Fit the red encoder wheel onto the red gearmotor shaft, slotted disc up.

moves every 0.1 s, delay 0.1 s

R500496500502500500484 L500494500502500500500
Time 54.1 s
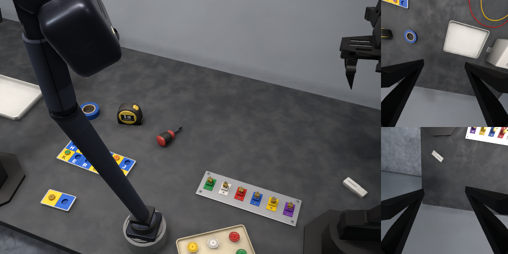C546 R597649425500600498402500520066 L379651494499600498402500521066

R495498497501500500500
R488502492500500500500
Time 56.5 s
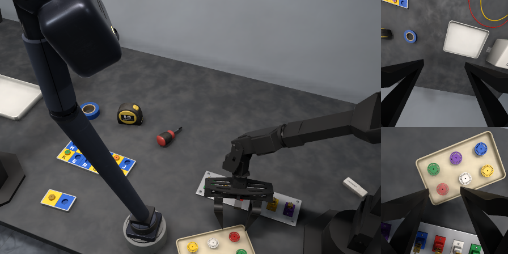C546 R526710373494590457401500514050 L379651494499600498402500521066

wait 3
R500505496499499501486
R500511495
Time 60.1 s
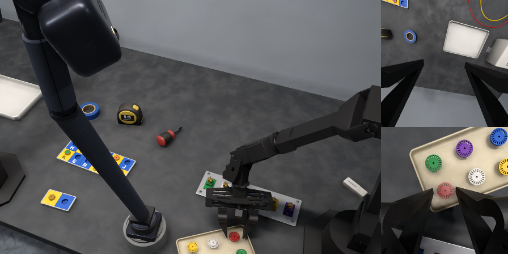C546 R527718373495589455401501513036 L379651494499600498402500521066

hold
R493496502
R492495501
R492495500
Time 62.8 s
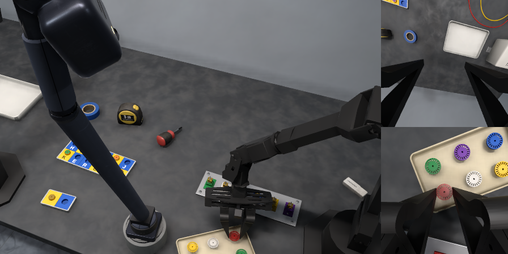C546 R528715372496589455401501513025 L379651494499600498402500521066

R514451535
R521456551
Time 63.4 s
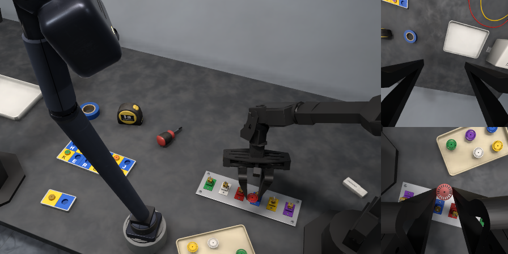C546 R539702393494589455401500513025 L379651494499600498402500521066

R518506544
R511505531
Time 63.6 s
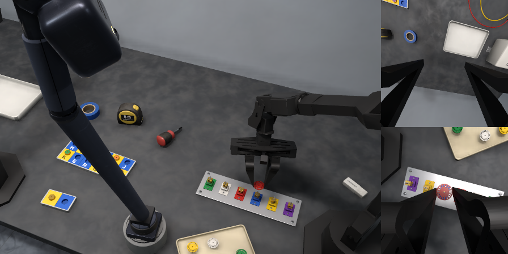C546 R543704401494589456401500513025 L379651494499600498402500521066

R504503519
R500500512
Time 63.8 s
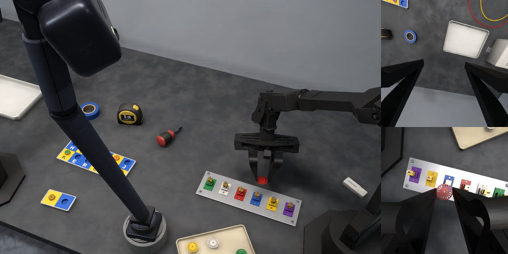C546 R545705404494589455401500514025 L379651494499600498402500521066

hold
hold
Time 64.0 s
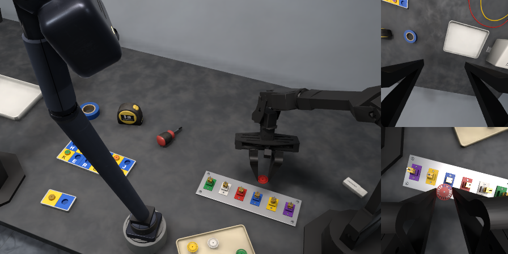C546 R545705404494589455401500513025 L379651494499600498402500521066

hold
hold
R496496506502507501500
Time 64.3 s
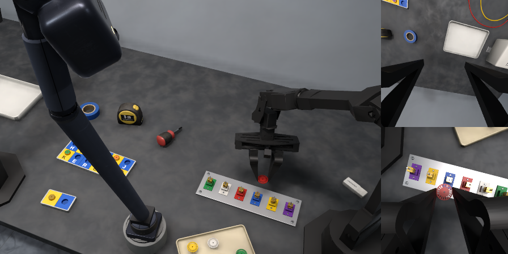C546 R545705404494589455401500513025 L379651494499600498402500521066

R494496505502515501500
R490496503503530500500
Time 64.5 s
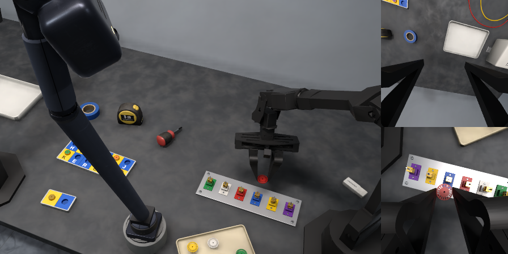C546 R544706405492589456402500519025 L379651494499600498402500521066

R488496500503542500500
R486495499503550499500 L500494500502500499500
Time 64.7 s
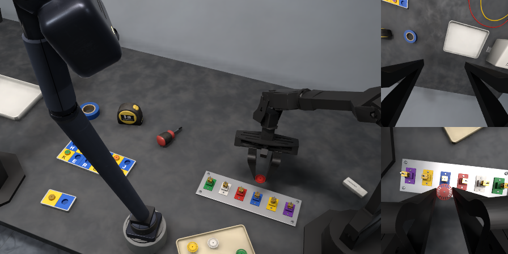C546 R543706405484590459408502539025 L379651494499600498402500521066

R486496499503553499500
R486496500503554499500
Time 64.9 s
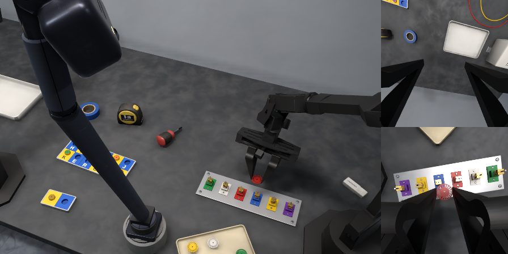C546 R540706404475591466424503565025 L379651494499600498402500521066

R486497499502554499500
R485497498502553499500
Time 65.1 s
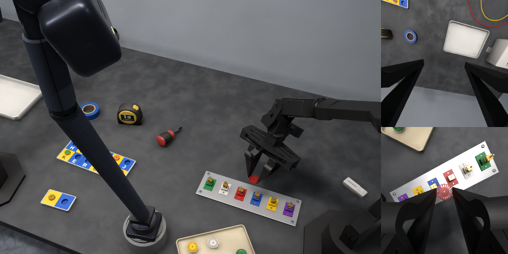C546 R539706404468592476448504585025 L379651494499600498402500521066

R485498497502553499500
R485498498502553499500
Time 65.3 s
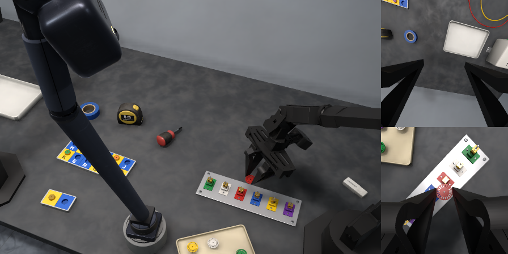C546 R537706404464592487477505597025 L379651494499600498402500521066

R487499498501551499500
R489500499501545500500
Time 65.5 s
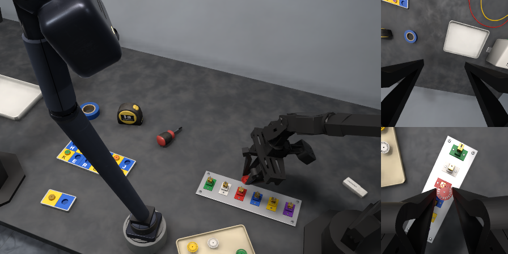C546 R535706404463593498509506599025 L379651494499600498402500521066

R491500499502537500500
R494500500502526500500
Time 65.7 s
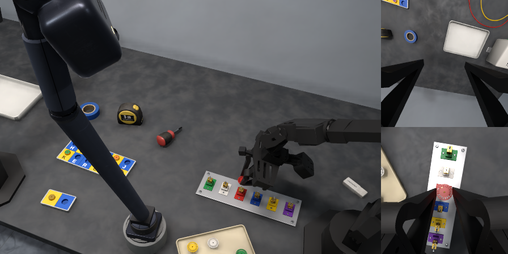C546 R533707403464593507533506594025 L379651494499600498402500521066

R496498501502515501500
R497497502502507501500
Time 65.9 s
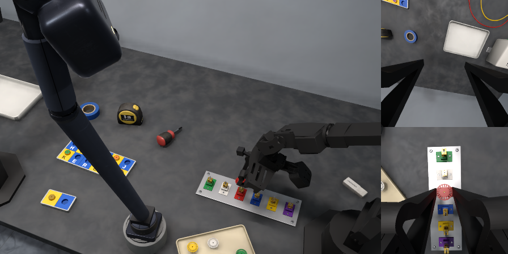C546 R533708403466593511544506590025 L379651494499600498402500521066

hold
hold
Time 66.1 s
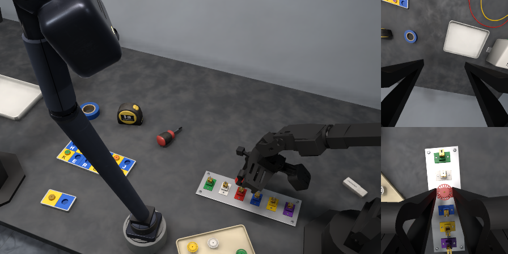C546 R533708404466593512546505589025 L379651494499600498402500521066

R498496500
hold
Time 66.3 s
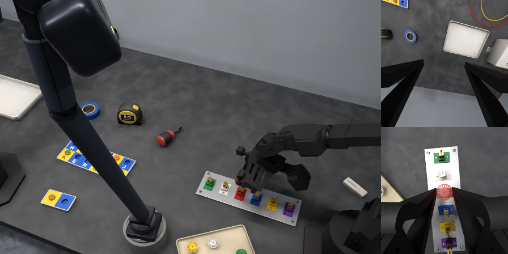C546 R533708404466593512546505589025 L379651494499600498402500521066

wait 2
R500501498
R502505497
R502506496
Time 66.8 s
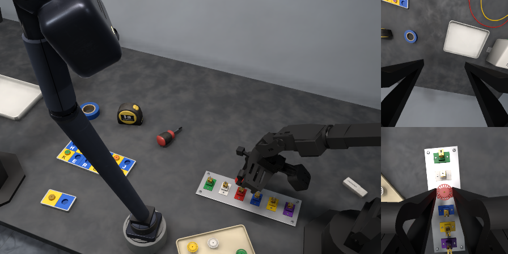C546 R533708403466593512546505588025 L379651494499600498402500521066

R501504497
hold
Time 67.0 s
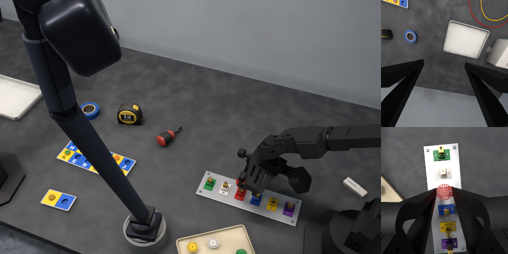C546 R534710403466593513547505588025 L379651494499600498402500521066

R499500499
hold
